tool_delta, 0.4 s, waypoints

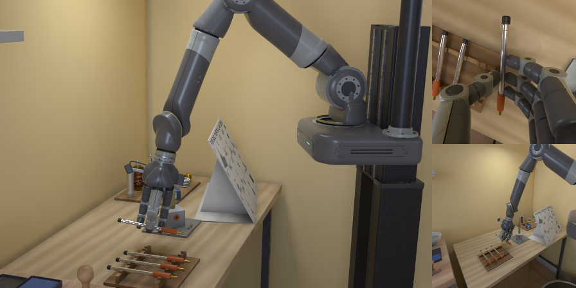R -170 577 1531, -19 96 -18, -4 18 98, 3, tips 0 -17 175, 30 10 178, 0 10 178, -30 10 178. Base. Camera 656, 0 22 98, 100 -2 0

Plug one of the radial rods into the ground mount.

R539559496458498465497t500527486i500486493m500486493r500485493 B500500500
